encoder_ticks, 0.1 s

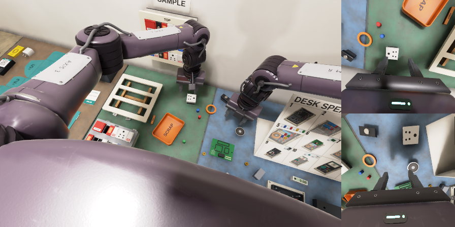R joints 93 28 -124 91 -57 2 -9, 484 -152 89, 0 1 -100, -31 -95 -1, 56. L joints 74 12 -91 56 -77 -11 142, 563 69 90, 0 1 -100, -16 99 1, 56. Torso joints 843. Base. Camera 120 11 713, 43 14 -89, 30 -95 -1
3109,2366,640,3088,1395,2070,1949,56,2891,2182,1008,2683,1171,1927,3669,56,843,0,0,2048

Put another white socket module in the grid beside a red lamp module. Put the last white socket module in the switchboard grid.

3109,2359,641,3086,1392,2069,1954,56,2890,2190,1010,2689,1173,1927,3667,56,843,3,-13,2034
